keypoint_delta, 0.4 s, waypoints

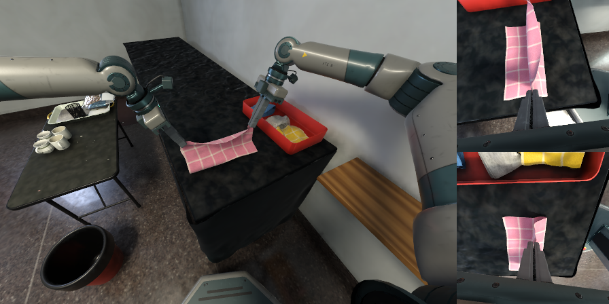R 96 389 532, -34 93 -14, 32 -3 -95, 2. L -162 389 421, 34 93 15, 47 -2 -88, 2. Base. Head -6 46. Camera 522, 0 72 69, 100 0 0

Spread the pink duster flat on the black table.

R481527521516505503507504510 L490528528493504494482506497 B500500500
